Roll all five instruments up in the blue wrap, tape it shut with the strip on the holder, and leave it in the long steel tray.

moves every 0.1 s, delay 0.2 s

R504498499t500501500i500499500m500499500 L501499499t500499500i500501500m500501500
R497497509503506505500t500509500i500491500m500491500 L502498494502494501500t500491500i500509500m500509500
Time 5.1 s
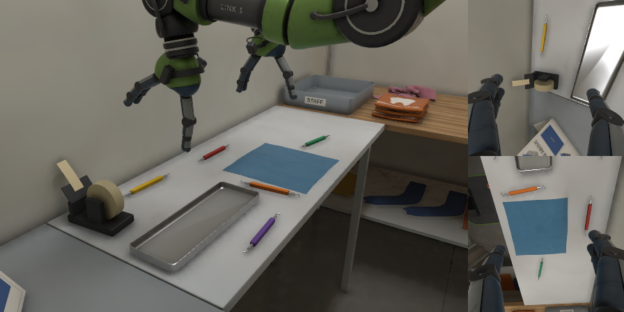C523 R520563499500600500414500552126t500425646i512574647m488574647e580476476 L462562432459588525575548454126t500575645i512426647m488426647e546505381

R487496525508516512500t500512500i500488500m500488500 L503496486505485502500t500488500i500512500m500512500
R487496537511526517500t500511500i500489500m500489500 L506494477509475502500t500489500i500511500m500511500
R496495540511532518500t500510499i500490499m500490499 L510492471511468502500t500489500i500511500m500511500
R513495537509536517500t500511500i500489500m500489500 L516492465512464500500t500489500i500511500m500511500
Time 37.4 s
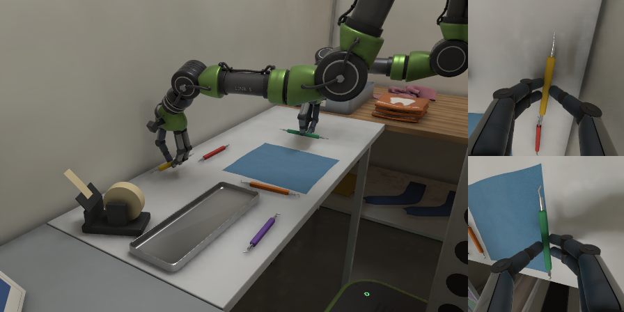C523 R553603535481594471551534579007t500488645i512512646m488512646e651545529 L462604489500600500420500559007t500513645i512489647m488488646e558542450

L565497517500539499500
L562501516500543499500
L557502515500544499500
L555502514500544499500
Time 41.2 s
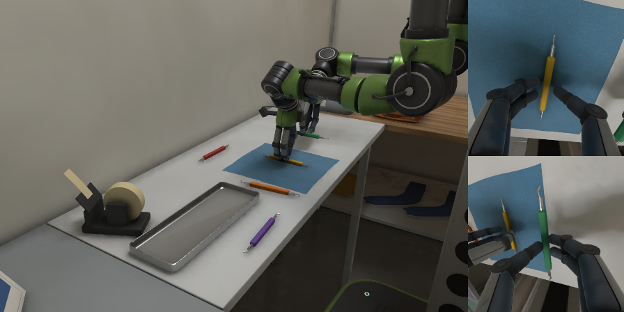C523 R553603534481594471551534579007t500487645i512512646m488512646e650545529 L536608509500600500550500587024t500521645i512480647m488480646e590544433

R471507454 L472489438499472498500
R471512454500501500500 L467498431499465497500
R475517461 L465500428499461497500
R485520474 L466500427499459497500
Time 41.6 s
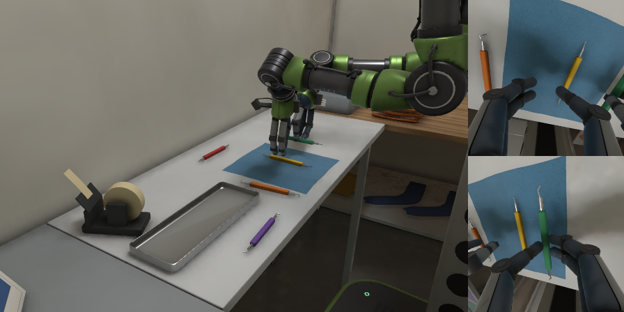C523 R546605524482594471551534579007t500487645i512512646m488512646e648545530 L530601494502600500533499594030t500524645i512478647m488477647e597543433

R492519486t500506498i500495498m500495498 L469500426499458497500
R498513495t500502499i500498499m500498499 L475500425499457497500
Rt500499500i500501500m500501500 L481500424499457497500
Rt500498500i500502500m500502500 L489500423500457497500
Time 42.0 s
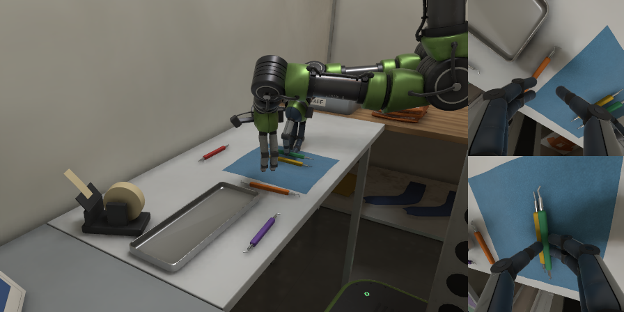C523 R539611513482594472552533579008t500487645i512512646m488512646e642545531 L518601469506600502485499599030t500524645i512477647m488477647e603542440

R502498500t500497500i500503500m500503500 L496501423500458497500
R503488503502500499500t500496500i500504500m500504500 L500501425501461497500
R507477506505500497500t500495500i500504500m500504500 L501500430501465498500
R522474510510500493500t500492500i500508500m500507500 L503500442500472499500
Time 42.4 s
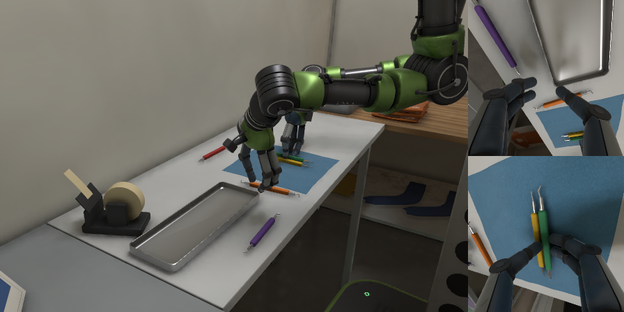C523 R539612513482594472552534579013t500485646i512514646m488515646e642545531 L513601439508599508433499574030t500524645i512477647m488477647e600543452

R539480512515500490500 L505500456500480499500
R552493513517500489500m500505500 L505500474499489499500
R556503512517500489500
R549509509513500491500 L501500497499499500500
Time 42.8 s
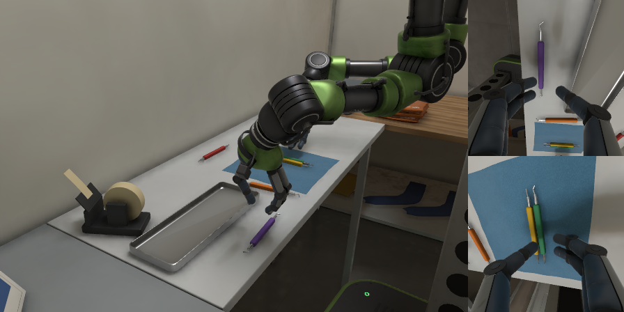C523 R545605516488597481554522581026t500478646i512521646m488520646e647545530 L513601421507599513414499551030t500524645i512477647m488477647e596543454

R538508507509499494500
R523505504 L500500500
R511502502502500498500
hold
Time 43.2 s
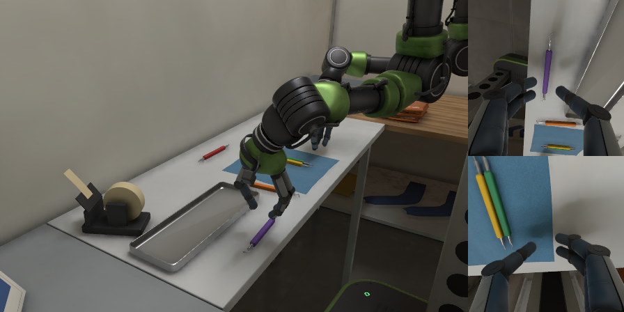C523 R563607520499600498555502584030t500476646i512523646m488523646e659544530 L514601418507599512412500547030t500524645i512477647m488477647e595543454

hold
hold
L501513501t500499500i500501500
L502526501m500501500
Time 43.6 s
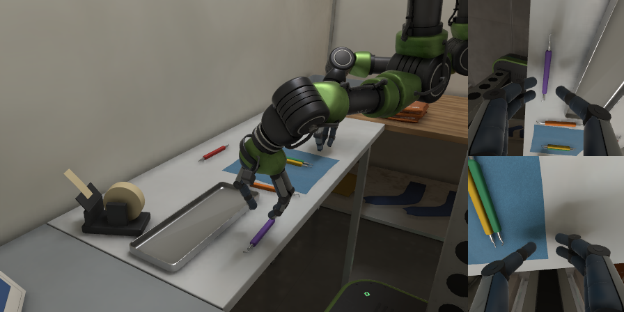C523 R566608521500600500555500584030t500476646i512523646m488523646e661544529 L514601418507599512412500547030t500524645i512477647m488477647e595543454

L502534501
L502531501t500496500i500505500m500504500
L501520501t500495500i500506500m500505500
Lt500495500i500506500m500505500
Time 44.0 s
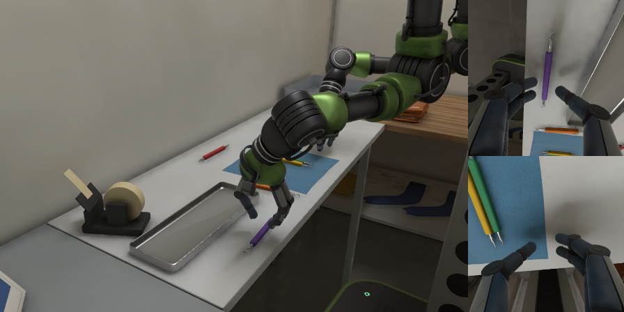C523 R566608521501600500555500584030t500476646i512523646m488523646e661544529 L514608419507599512412500548028t500523645i512478647m488477647e595543454

L500502500t500495500i500506500m500505500
Lt500495500i500506500m500505500
Lt500495500i500506500m500505500
Lt500495500i500506500m500505500
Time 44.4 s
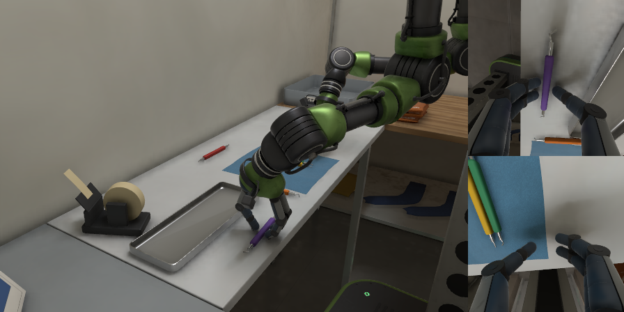C523 R566608521501600500555500584030t500476646i512523646m488523646e661544529 L514614419507599512412500547017t500518645i512484647m488482647e594543454

Lt500499500i500501500m500505500
Lt500501500i500501499m500505500
Lt500498499i500503499m500501500
Lt500494498i500506498m500502499
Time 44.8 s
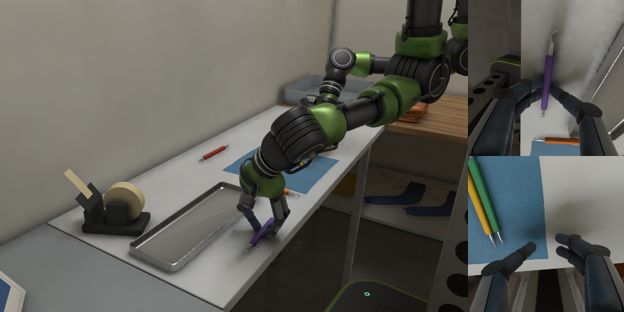C523 R566608521501600500555500584030t500476646i512523646m488523646e661544529 L514614419507599512412500547009t500514646i512488648m488488647e594543454

Lt500490497i500508498m500504498
Lt500489496i500508497m500506497
Li500508497
Lt500491497i500509497
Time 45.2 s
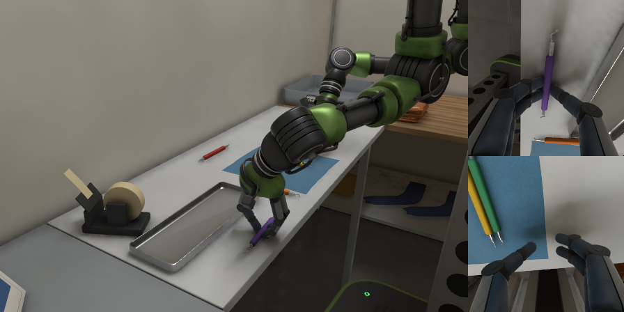C523 R566608521501600500555500584030t500476646i512523646m488523646e661544529 L514614419507599512412500547008t500514646i512489647m488488647e594543454

hold
Lt500492497
hold
L501497500
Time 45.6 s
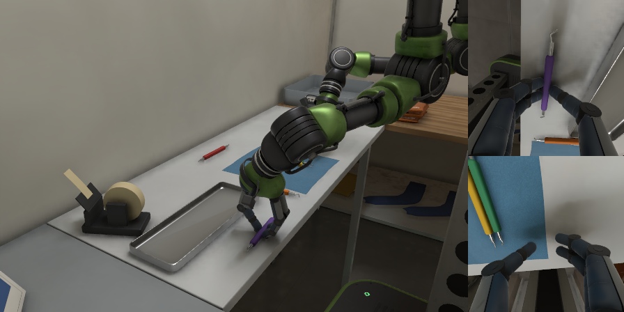C523 R566608521501600500555500584030t500476646i512523646m488523646e661544529 L514614419507599512412500547007t500513645i512489647m488488646e594543454

L501487500
L501475502500501500500
L503465514501508502500
L505463530502516503500
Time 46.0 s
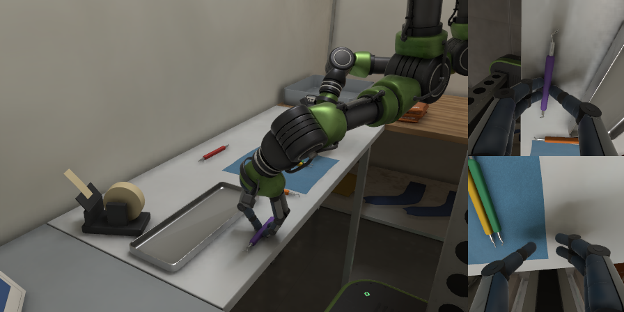C523 R566608521501600500555500584030t500476646i512523646m488523646e661544529 L514612419507599512412500548007t500513645i512489647m488488646e595543454

L505473547504528505500
L503487557505536505500
L506497561507542505500
L510501562509544505500
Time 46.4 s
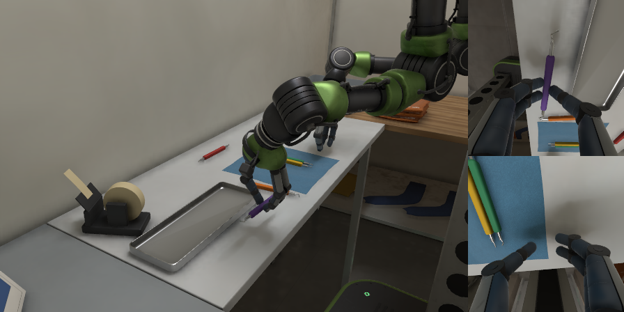C523 R566608521501600500555500584030t500476646i512523646m488523646e661544529 L515600430505599513425496566007t500513645i512489647m488488646e600542454

L517501561510544504500
L522501561510544503500
L522501560510544502500
L518501560511544500500
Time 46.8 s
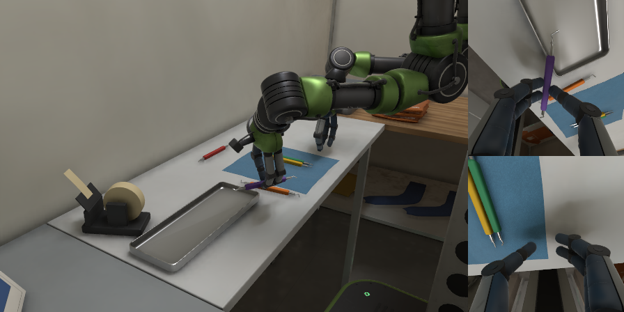C523 R566608521501600500555500584030t500476646i512523646m488523646e661544529 L518600449508598517462487592007t500513645i512489647m488488646e602542450

L514501563511544499500
L513502566511543497500
L514505570509539497500
L514508571507532497500
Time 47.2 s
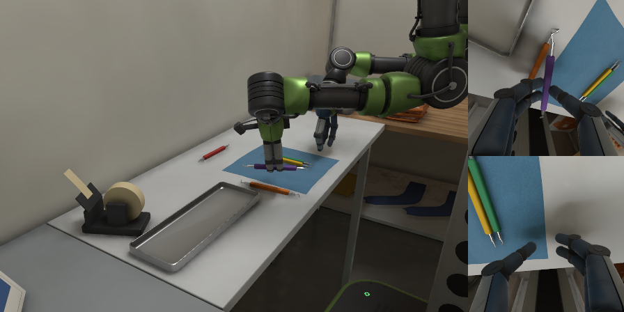C523 R566608521500600500555500584030t500476646i512523646m488523646e661544529 L525600471517596522514476596007t500513645i512489647m488488646e599543443

L513512562505520498500
L511514548
L507511528502502499500
hold
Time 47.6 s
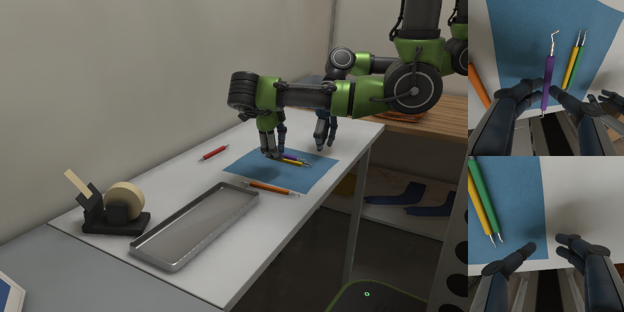C523 R565608521501600500555500584030t500476646i512523646m488523646e661544529 L530603495529594520550468580007t500513645i512489647m488488646e585545441

hold
hold
hold
hold
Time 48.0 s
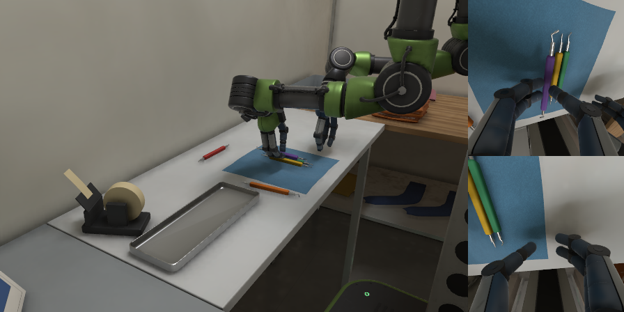C523 R566608521501600500555500584030t500476646i512523646m488523646e661544529 L531606502530593520551466579007t500513645i512489647m488488646e583545441

L505505505
L509511510500499500500
L510516512
L508517509499498500500t500494497i500506497m500505498
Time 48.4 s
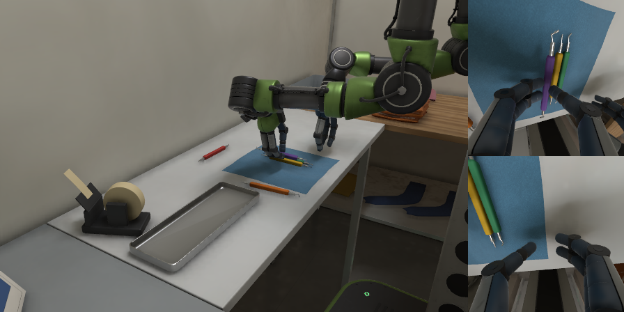C523 R566608521501600500555500584030t500476646i512523646m488523646e661544529 L531606502530593521551466579007t500513645i512489647m488488646e583545442

L505512505t500498499i500502499m500502499
Lt500501500i500499500m500499500
Lt500503500i500498500m500498500
L501500500t500503500i500497500m500497500
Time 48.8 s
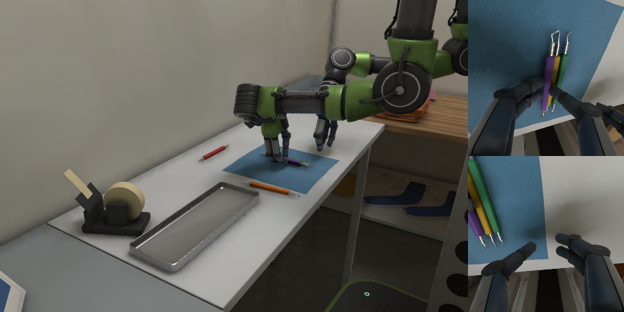C523 R566608521501600500555500584030t500476646i512523646m488523646e661544529 L534612506530593520549467580008t500513645i512488647m488488647e583545441

Lt500504500i500496500m500496500
Lt500505500i500494499m500495500
hold
Lt500502500i500497499m500498500
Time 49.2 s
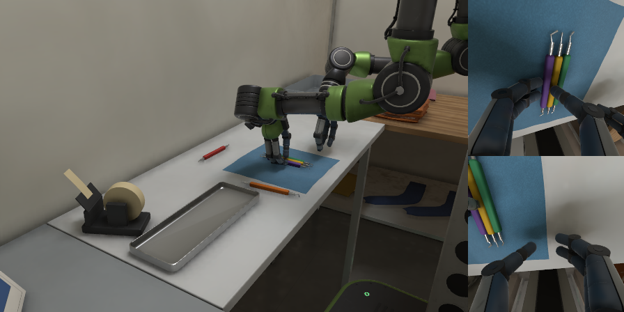C523 R566608521501600500555500584030t500476646i512523646m488523646e661544529 L534612506530593520549467580015t500517645i512485647m488484647e583545441

Li500499500
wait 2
L500497500
L497487497
L491476496500499500500t500504500i500496500m500495500
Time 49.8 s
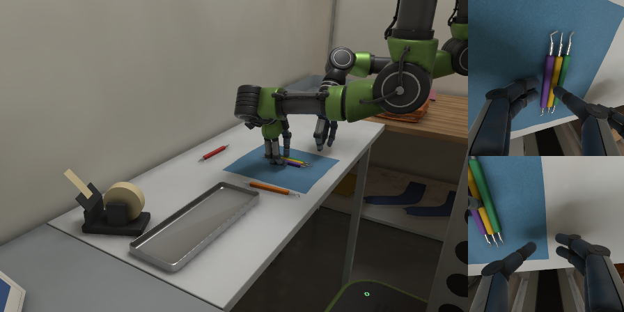C523 R566608521501600500555500584030t500476646i512523646m488523646e661544529 L534612506530593520549467580021t500520645i512481647m488482647e583545441

L479469498498490502500
L467470504496479505500t500504500m500496500
L458479511494470507500
L456490516492464507500
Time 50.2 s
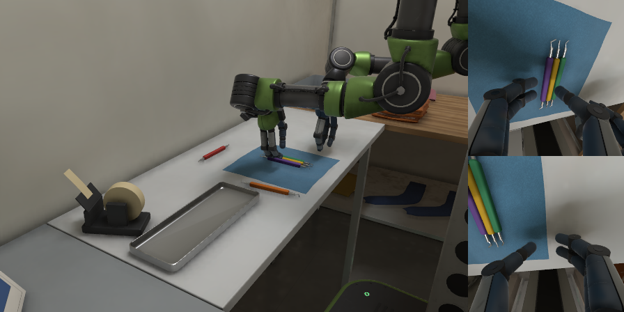C523 R566608521501600500555500584030t500476646i512523646m488523646e661544529 L528603506526594521541469586028t500523645i512478647m488478647e583545441

L456497518491462507500
L457500519490460506500
L458500519490460505500
L458501520489460504500
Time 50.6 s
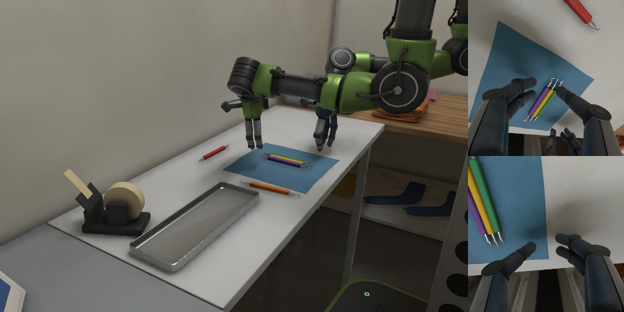C523 R566608521501600500555500584030t500476646i512523646m488523646e661544529 L511601511509598518501482598030t500524645i512477647m488477647e581545442

L456500521489461503500
L453500522489462502500
L455500522491467501500
L460500519493475500500
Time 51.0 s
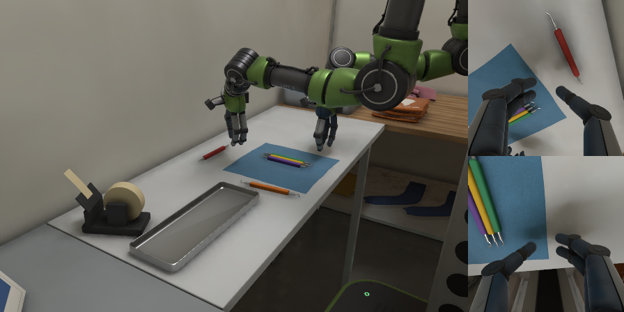C523 R566608521501600500555500584030t500476646i512523646m488523646e661544529 L498602517501600508461493592030t500524645i512477647m488477647e576545446

L475499512496485500500
L488499505
hold
hold
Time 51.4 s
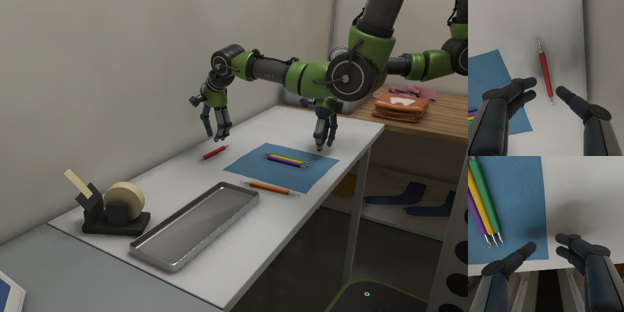C523 R565608521501600500555500584030t500476646i512523646m488523646e661544529 L485602523501600500437500577030t500524645i512477647m488477647e564543455

hold
hold
hold
hold
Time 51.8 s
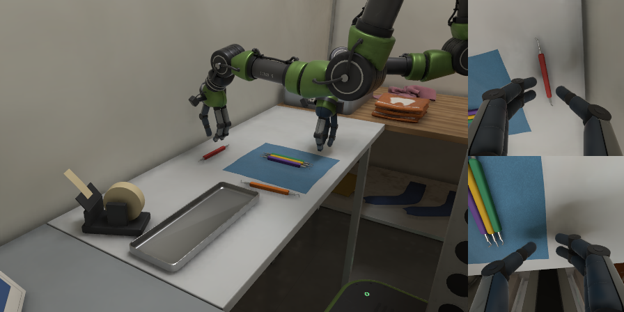C523 R566608521501600500555500584030t500476646i512523646m488523646e661544529 L484602523500600500436500577030t500524645i512477647m488477647e563543456

L501500499
hold
hold
hold
L501513500i500501500m500501500
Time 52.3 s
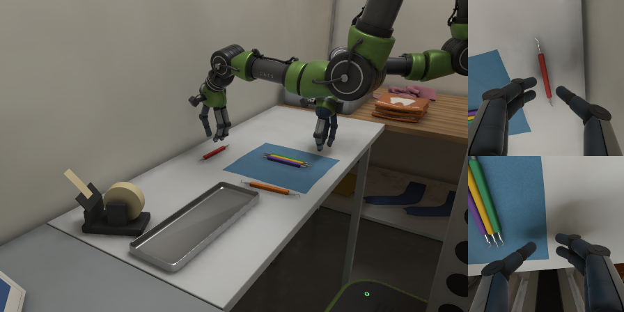C523 R566608521501600500555500584030t500476646i512523646m488523646e661544529 L484602523500600500436500577030t500524645i512477647m488477647e563543456

L502527500t500499500
L502534500
L502530500t500496500i500504500m500504500
L501519499t500495500i500505500m500505500
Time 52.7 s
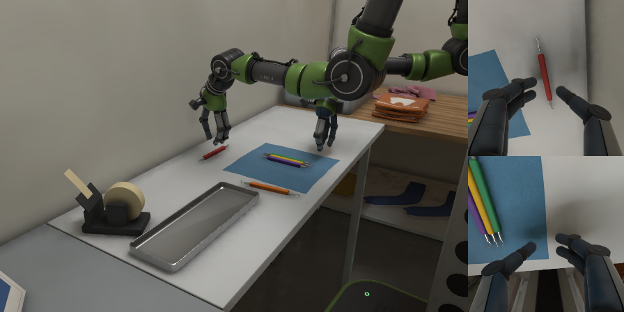C523 R566608521501600500555500584030t500476646i512523646m488523646e661544529 L484606523500600500436500577029t500524645i512478647m488478647e563543456

Li500505500m500505500
Lt500495500i500505500m500505500
Lt500495500i500505500m500505500
Li500505500m500505500
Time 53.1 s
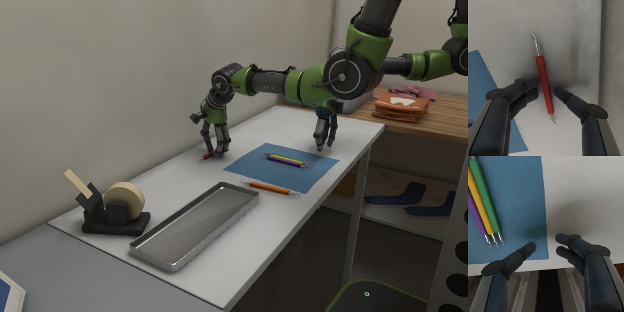C523 R566608521501600500555500584030t500476646i512523646m488523646e661544529 L485614523500600500436500577021t500520645i512482647m488482647e562543457

Lt500495500i500505500m500505500
Lt500501500i500500499m500505500
Li500499500m500505500
Lm500503500
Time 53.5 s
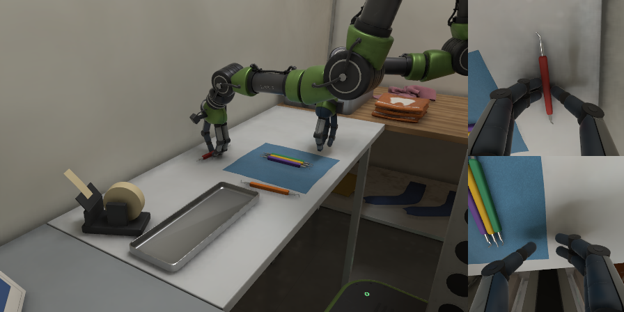C523 R566608521501600500555500584030t500476646i512523646m488523646e661544529 L485614523500600500436500577012t500515646i512486647m488487647e563543457

L501500500t500495499i500504500m500502499
Lt500491497i500507498m500504498
Lt500489496i500508497m500506497
Lt500491497m500507497
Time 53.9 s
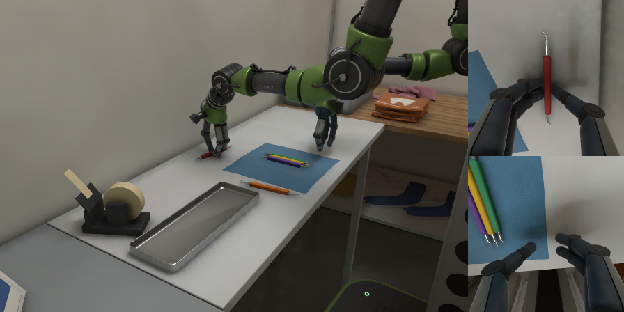C523 R566608521501600500555500584030t500476646i512523646m488523646e661544529 L485614523500600500436500577011t500516645i512486647m488490647e563543457

hold
hold
hold
hold
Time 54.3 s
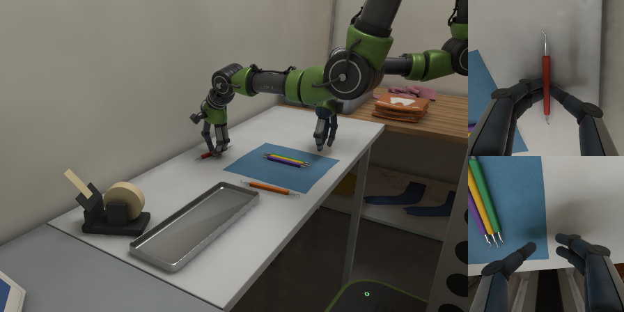C523 R566608521501600500555500584030t500476646i512523646m488523646e661544529 L485614523500600500436500577007t500513645i512488646m488490646e563543457

L500497500
L501487500
L502474499500501501500
L513465493502512502500
L525463486505525504500
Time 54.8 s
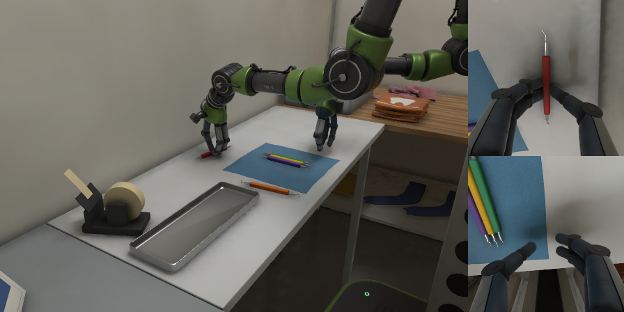C523 R566608521501600500555500584030t500476646i512523646m488523646e661544529 L485613523500600500436500577007t500513645i512488646m488490646e563543457

L536474479508535504500
L542487475510541504500
L544497474511543502500
L543500475512544501500
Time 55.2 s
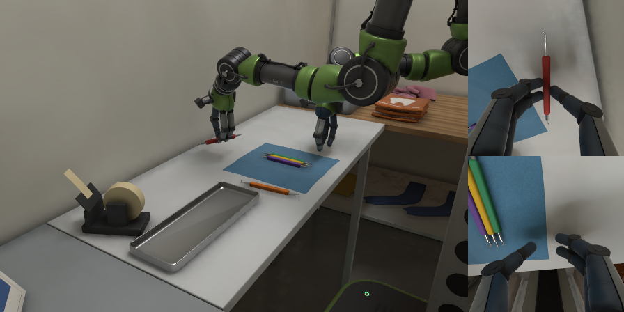C523 R566608521501600500555500584030t500476646i512523646m488523646e661544529 L493601518497600507462492592007t500513645i512488646m488490646e574545447

R500500500 L543501476513543499500
L544502475513543498500
L548505473512542497500
L551508471511540496500
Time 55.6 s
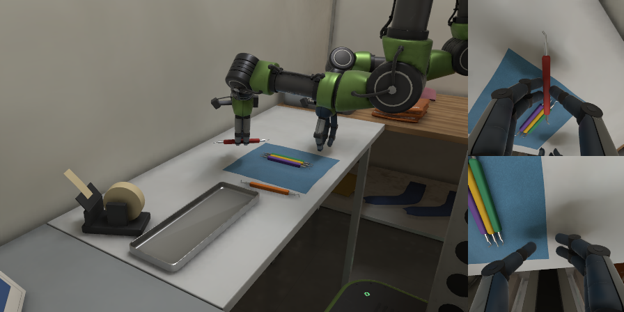C523 R566608521501600500555500584030t500476646i512523646m488523646e661544529 L507601511501598520507480598007t500513645i512488646m488490646e581545442

L547512474507528496500
L539515478504515497500
L525512487501506498500
hold
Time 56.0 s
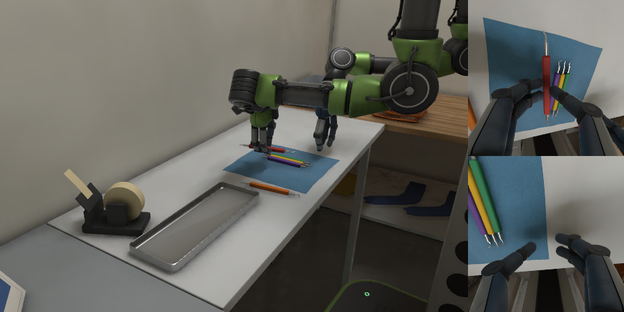C523 R566608521501600500555500584030t500476646i512523646m488523646e661544529 L524603502515595529548467581007t500513645i512488646m488490646e586545440

L504501498
hold
hold
L504503504500501500500
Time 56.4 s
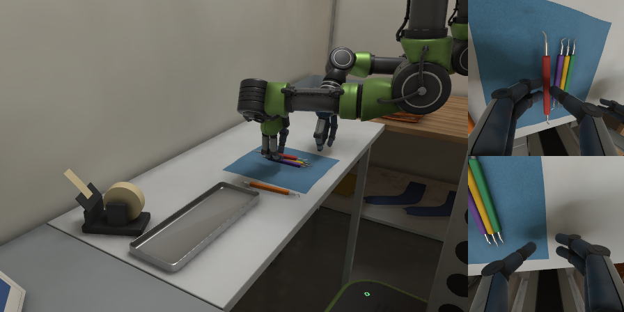C523 R566608521501600500555500584030t500476646i512523646m488523646e661544529 L530606498518594529552466578007t500513645i512488646m488490646e590545439

L507507508500503501500
L509510512500505501500
L509511512501506502500
L507511509501506502500
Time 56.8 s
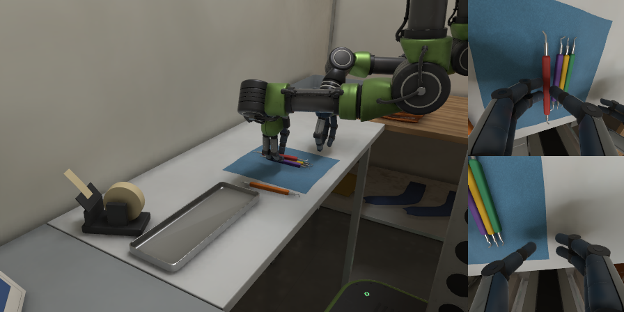C523 R566608521501600500555500584030t500476646i512523646m488523646e661544529 L531608500519594528553466578007t500513645i512488646m488490646e590545439

L504512506t500494498i500504499m500505498
L502508503501503501500t500498499i500502499m500502499
Lt500501500i500499500m500499500
Lt500502500i500498500m500498500
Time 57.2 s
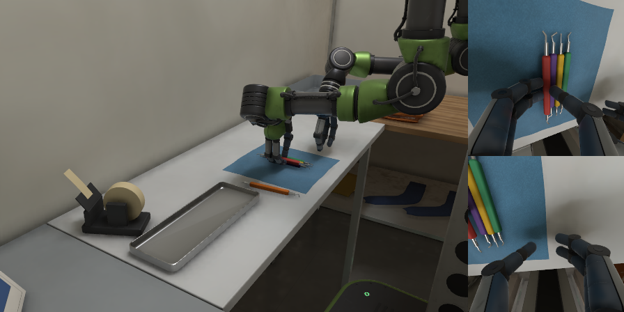C523 R566608521501600500555500584030t500476646i512523646m488523646e661544529 L533612503519594528559467574007t500513645i512487646m488490646e588545439

Lt500504500i500497500m500497500
Lt500505500i500496500m500496500
hold
Lt500502500m500495500
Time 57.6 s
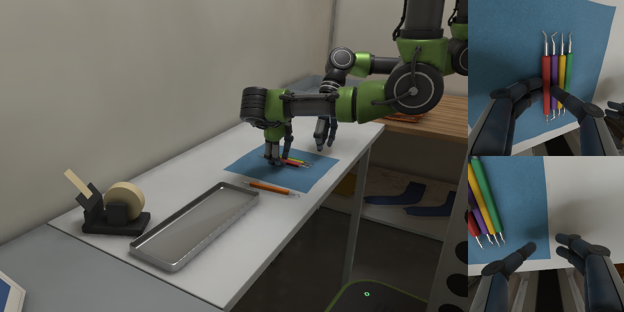C523 R566608521501600500555500584030t500476646i512523646m488523646e661544529 L533613503519594528560466573012t500515645i512485647m488488647e588545439

hold
Li500499500
L501497499t500504500i500496500m500495500
L498485495499499500500t500505500i500495500m500495500
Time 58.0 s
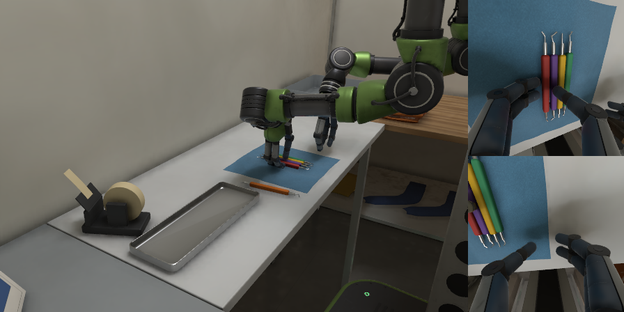C523 R566608521501600500555500584030t500476646i512523646m488523646e661544529 L533613503519594528560466573019t500519645i512482647m488483647e588545439

L495472488498498501500
L488467469493495504500m500497500
L484472449488491507500
L481483432482488510500
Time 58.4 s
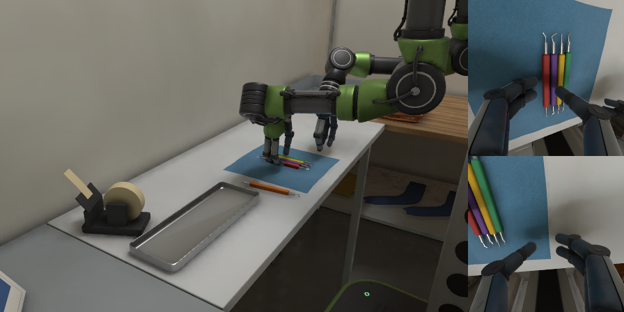C523 R566608521501600500555500584030t500476646i512523646m488523646e661544529 L532607501518595527559468574029t500524645i512478647m488478647e590545439

L481493426480487510500
L483499432482488509500
L486501444486491506500
L491500465491495503500
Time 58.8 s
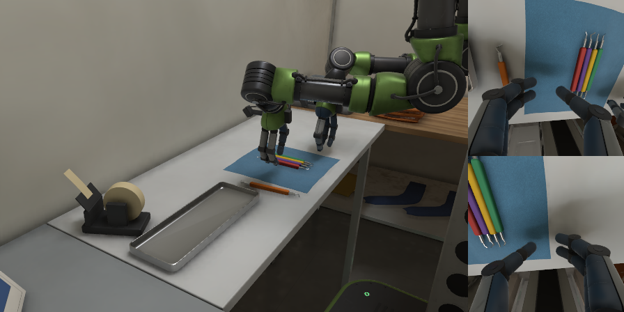C523 R566608521501600500555500584030t500476646i512523646m488523646e661544529 L525602478505599510550489586030t500524645i512477647m488477647e598543440

L496500483
hold
hold
hold
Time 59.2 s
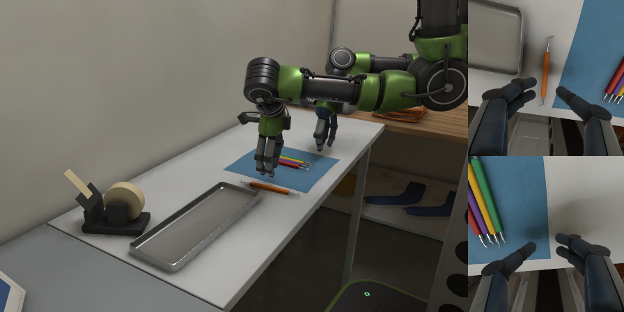C523 R566608521501600500555500584030t500476646i512523646m488523646e661544529 L522602466501600501545499589030t500524645i512477647m488477647e599543441

L500514500
L500527500500500501500t500497499i500503499m500503499
L500535499t500499500i500501500m500501500
L501531499t500498500i500502500m500502500
